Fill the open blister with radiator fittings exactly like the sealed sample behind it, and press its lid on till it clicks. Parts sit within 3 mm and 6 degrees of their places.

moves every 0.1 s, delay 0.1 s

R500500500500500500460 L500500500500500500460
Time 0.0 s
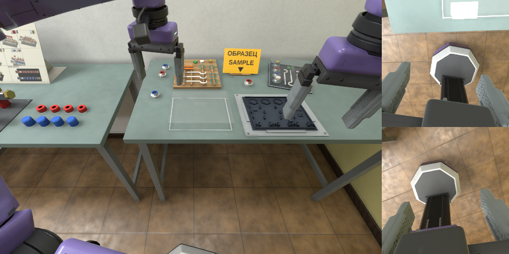C548 R560552301500600500598500479094e608517236 L481559343500600500598500479094e422515285

R504500500500505500460e504504502 L492500499500503500460
R510500501500514500461e508508502 L479500496500507500461
R518500502500526500500e511509500 L459500493500513500500
R526500503500538500500 L441502490500519500500
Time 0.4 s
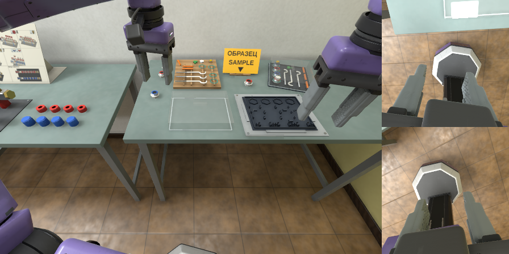C548 R561552301500600500596500471050e609518236 L477559342500600500597500475050e420516284

R531499504500546500500 L432511488500522500500
R534499504500550500500 L433524488500522500500e440536486
R536499504500551500500 L445539490500518500500e447541491
R537501505500551499500 L461551494499513501500e457542497
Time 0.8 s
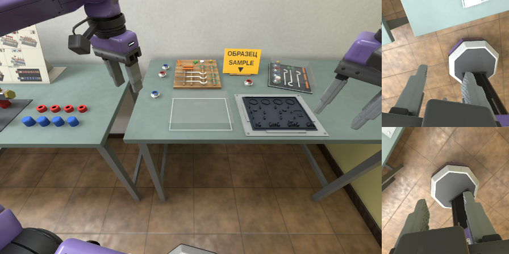C548 R571552303500600500571501429050e613521235 L457563339501600501589500454050e403523279

R537501505500551500500 L477552496499508501500
R537500505500551499500 L489545498
R536502504500551500500 L495531498
R536506504500551500500 L498517499500501500500
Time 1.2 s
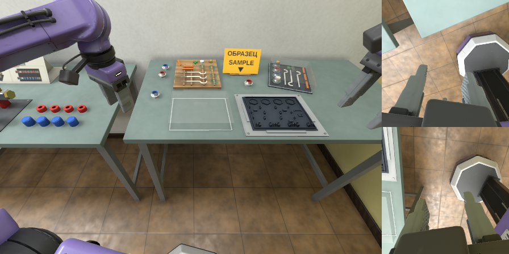C548 R583552304500600500522500402050e616523232 L450578337500600500584500446050e391535278

R532519504500546500500
R528538503500539499500
R521554503500529499500
R514564501500519500500
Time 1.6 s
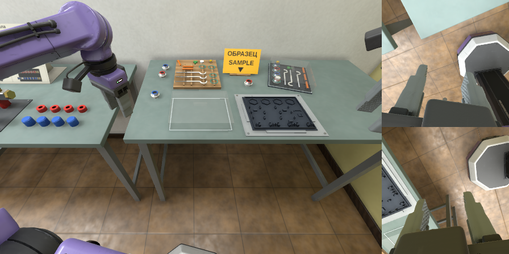C548 R593559306500600500473500404050e619527230 L449581337500600500584500446050e390537279

R507560501500511500500
R503550500
R500534500
R500519500
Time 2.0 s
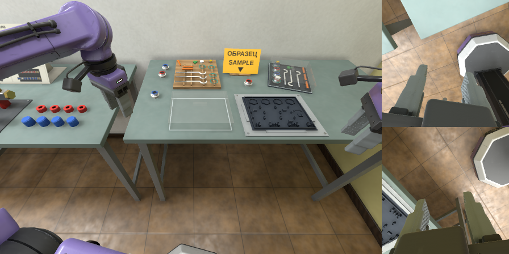C548 R596578306500600500460500408050e626536230 L449581337500600500584500446050e389537279

hold
hold
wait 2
R500499500 L500499500
R500494500e500496500 L500494500e500495500
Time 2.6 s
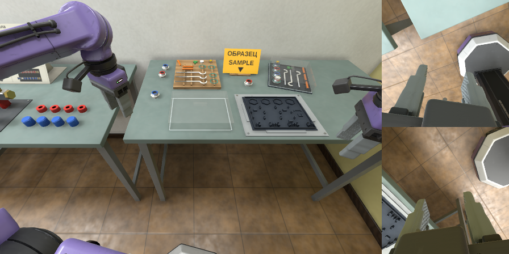C548 R596581306500600500460500408050e627538229 L449581337500600500584500446050e390537279

R500486499e500487500 L500486500e500487500
R500476499e500478500 L500476500e500478500
R500468499e499471500 L500468500e501471499
R499467500e499470500 L500467499e501469499
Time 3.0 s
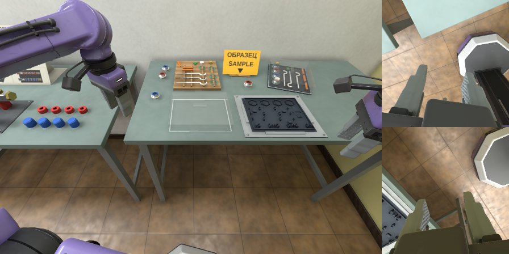C548 R596580306500600500460500408050e627538229 L449580337500600500584500446050e390537279

R499469500e499470500 L500469499e501470499
R500472500e500472500 L500472500e500472500
R500477500e501474500 L500477500e499475501
Re502483500 Le499483501
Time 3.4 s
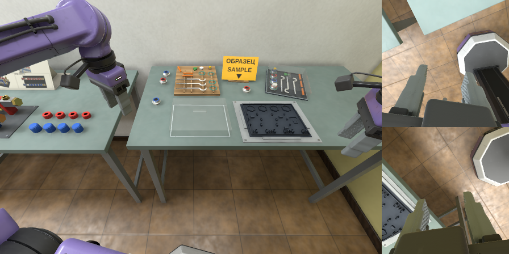C548 R596579306500600500460500408050e627537229 L449579337500600500584500446050e390535279

hold
hold
hold
hold
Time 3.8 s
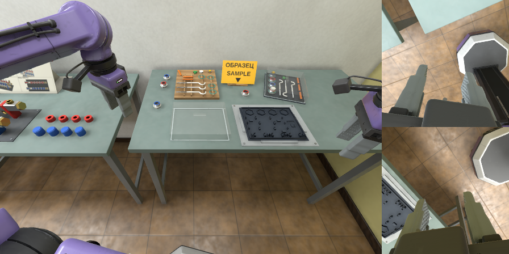C548 R596581306500600500460500408050e627538230 L449581337500600500584500446050e390537279

R500499500
hold
B503500497
B511500486
B523499471
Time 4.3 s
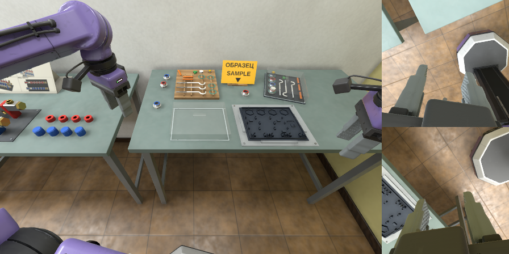C548 R596581306500600500460500408050e627538230 L449581337500600500584500446050e390537279

L503501504 B535499455
R504503504 B545498444
B552497434
R503501500500501500500 B558496427
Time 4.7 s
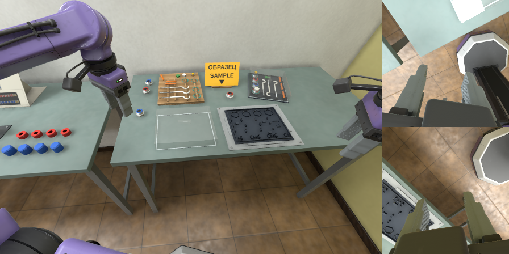C548 R596581306500600500460500408050e628538230 L450581337501600500584500446050e390537279

B560496425
B560496426
B556496430
B550497438
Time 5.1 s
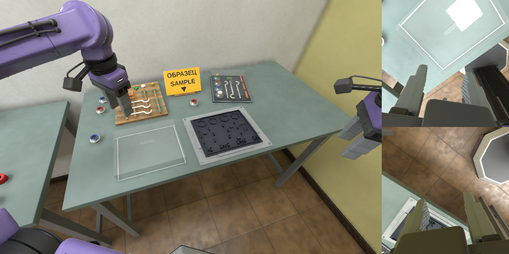C548 R596581306500600500459500409050e627539229 L450581337500600500584500446050e390536279

B541498449
R499498497 B531499462
B519499476
R497498498 B510499492
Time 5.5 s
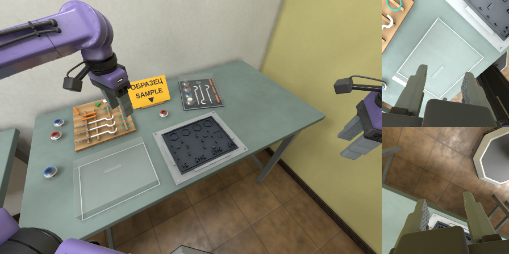C548 R596581306500600500459500409050e627538228 L449581337500600500584500446050e389536278

R497498498500499500500 L497499497 B512500504
B525500512
L499501502 B540500518
B552501523
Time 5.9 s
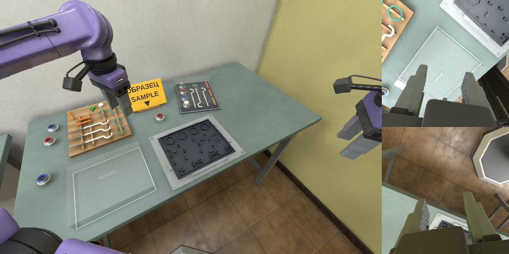C547 R596580307500600501460501408050e628539232 L449580338500600501584500446050e390537281

R501504508 L501503507 B558501527
R499501503 L499501502 B558501525
B551501522
B539500518
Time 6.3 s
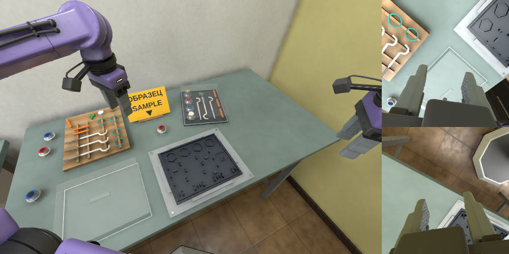C548 R595581306500600499460499408050e627538228 L449581337500600500584500446050e389537278

R500498496 L500498496 B524500511
hold
hold
hold
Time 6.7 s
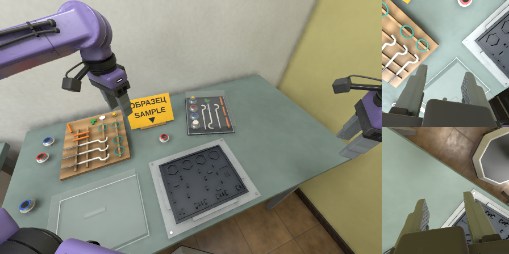C548 R595581306500600499460499408050e627538228 L449581337500600499584500446050e389536277

hold
hold
hold
hold
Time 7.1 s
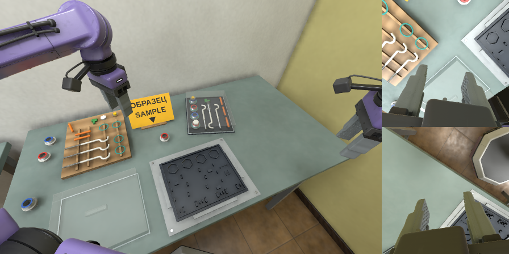C548 R596581306500600500460500408050e627538230 L449581337500600500584500446050e390537279

hold
hold
hold
hold
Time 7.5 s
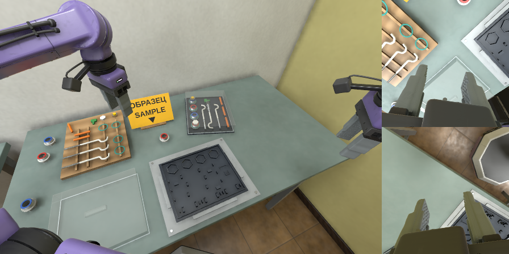C548 R596581306500600500460500408050e627538230 L449581337500600500584500446050e390537279

L513501509500503500493
L525503517500507500500
L538517526500510500500
L543535529500511500500
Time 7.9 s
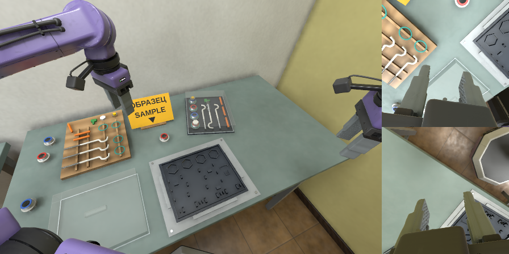C548 R596581306500600500460500408050e627538230 L452581339500600500583500444043e393535281

L539554527500510500500e526511535
L530565520501508500500e519519532
L519570513501506499500e511524526
L512571508e506525521
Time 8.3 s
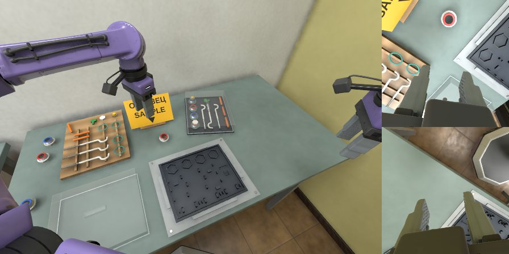C548 R595581306500600500460500408050e627538229 L464594347499600499576500435043e401536292

L508571505501502499500e504526518
L506568503501502499500e504525516
L504559502e503522513
L501546501e502517509
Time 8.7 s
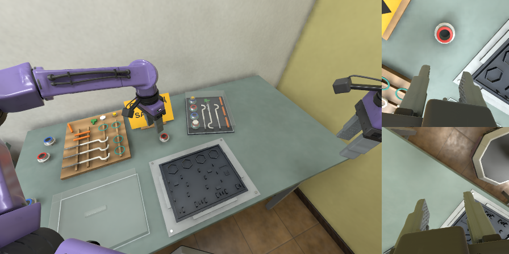C548 R596581306500600500460500408050e627538230 L467617350500600499574500432043e404544299

L500529500e501511505
Le500506502
L500505499
hold
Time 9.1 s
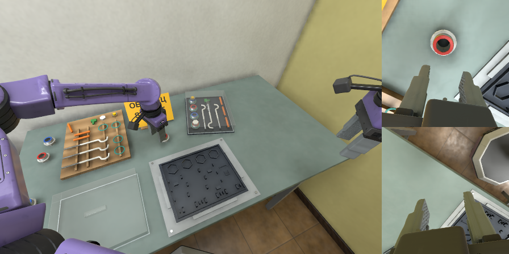C548 R596581306500600500460500408050e627538229 L468628350500600500573500432043e405548301

hold
hold
L504505508
L508510515
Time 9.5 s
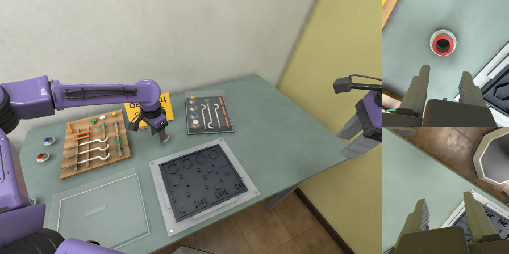C548 R596580306500600500460500408050e627538229 L468629350500600500573500432043e405548301

L511516521
L512520522
L508523516
L505522509
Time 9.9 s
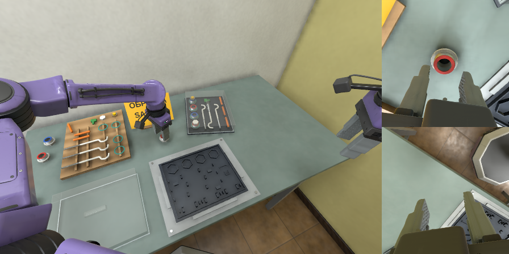C548 R596581306500600500460500408050e627538229 L471635357500600500573500432043e411551306

L501516503
hold
hold
hold
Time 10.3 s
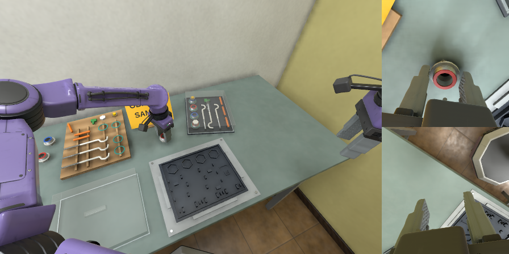C548 R596580306500600500460500408050e627538229 L472639358500600500573500432043e413552307

hold
L500500500500499500480
hold
hold
hold
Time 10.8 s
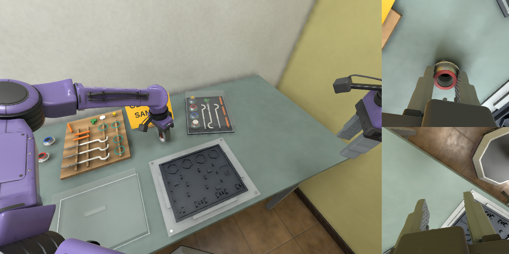C548 R596581306500600500460500408050e627538230 L472639358500600500573500432031e413552307

L500497500e498502500
L500485499e496496497
L501472496500501500500e494490494
L506461481500504500500e491482489
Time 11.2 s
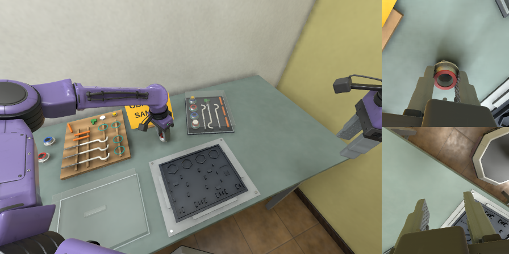C548 R596581306500600500460500408050e627538229 L472637358500600500574500432031e412552307

L512458462500507500500e488478485
L519467441500511500500e487479484
L523481428500513501500e488483486
L524497422499514501500
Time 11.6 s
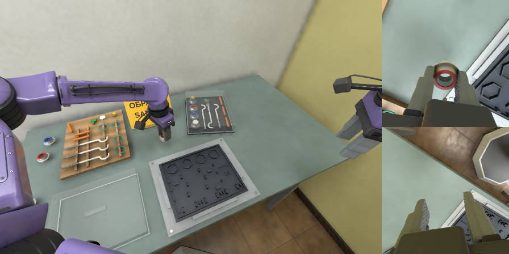C548 R596581306500600500460500408050e627538230 L476625346501600501568500427031e408546302

L523509425499514501500
L517518442499511500500
L512522461
L506518479499504499500
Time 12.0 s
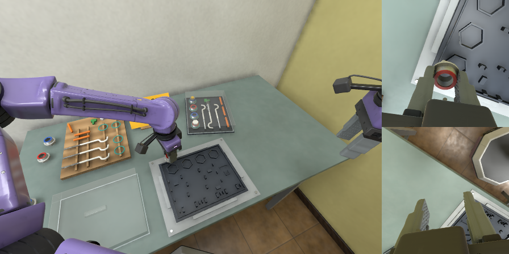C548 R596581306500600500460500408050e627538230 L483627324500600501557501418031e408543301

L502511491
hold
L500501499
hold
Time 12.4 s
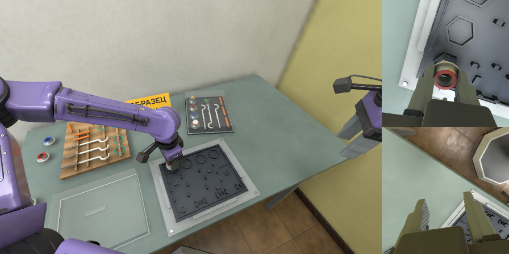C548 R596581306500600500460500408050e627538229 L484631321500600500555500417031e409544301

hold
L500506500500499500500e501505503
L500512500e503509505
L500516500
L500516500
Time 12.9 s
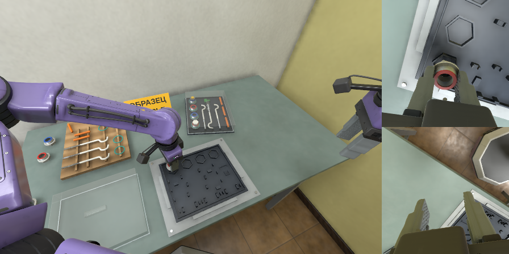C548 R596581306500600500460500408050e627538230 L484633321500600500556500417031e409545302

L500511500
hold
hold
hold
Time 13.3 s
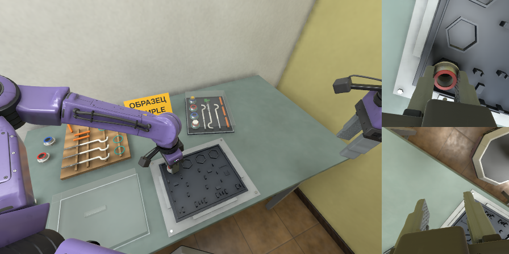C548 R596581306500600500460500408050e627538229 L484637321500600500556500417031e409547303

L500500499500500500510
L500500499500500500508
hold
hold
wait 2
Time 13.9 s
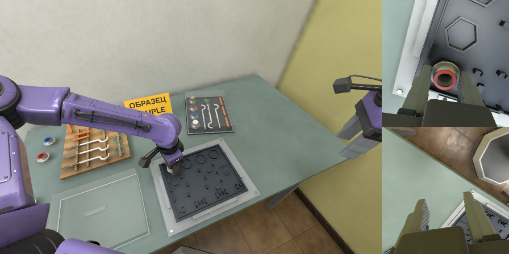C548 R596581306500600500460500408050e627538230 L484637321500600500556500417039e409547303

L500498500
L499487501
L497475501
L484465504500502500500
L468462507500504500500e466495474
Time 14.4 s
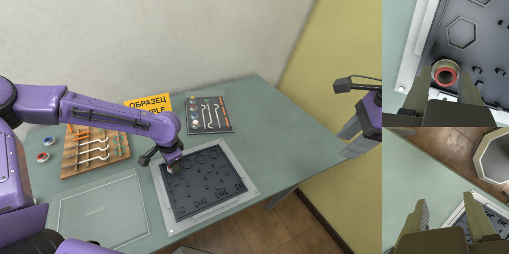C548 R596581306500600500460500408050e627538229 L484634321500600500556500417039e409545302

L448470511500505500500e450510466
L432481515500507501504e443523460
L422492517500508501500e441535455
L418498518500509501500
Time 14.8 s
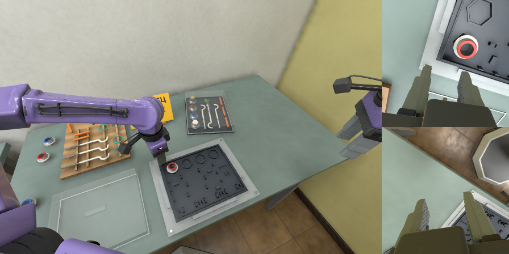C548 R596581306500600500460500408050e627538230 L467623325501600501551500414043e390549289

L416500518499509501500
L416501518499509501500
L415501518499509501500
L415502518500509501500
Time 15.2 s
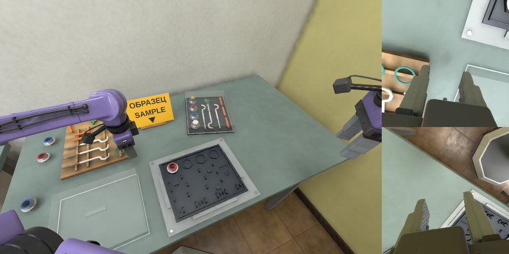C548 R596581306500600500460500408050e627538230 L445623329501600500543500410043e379560277

L414502518500509501500
L414502518500509502500
L414501518500509502500
L415501518500509502500
